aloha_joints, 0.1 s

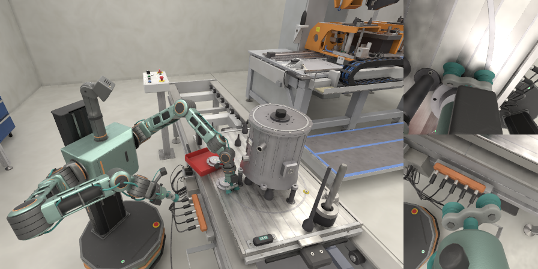R joints 118 39 83 111 46 -16 89, 531 -47 114, 26 64 -72, 97 -13 23, 40. L joints 130 13 20 78 15 -35 -43, 701 219 6, 30 -18 -94, -53 -85 -1, 40. Torso joints 443. Camera 994 -561 830, -45 73 -51, 86 52 -1
[2.268, 0.223, 0.341, 1.364, 0.268, -0.611, -0.755, 1.00, 2.063, 0.680, 1.443, 1.944, 0.808, -0.274, 1.557, 1.00, 0.443]

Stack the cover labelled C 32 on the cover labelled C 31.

[2.283, 0.244, 0.314, 1.399, 0.203, -0.633, -0.876, 1.00, 2.063, 0.679, 1.443, 1.942, 0.808, -0.274, 1.557, 1.00, 0.443]
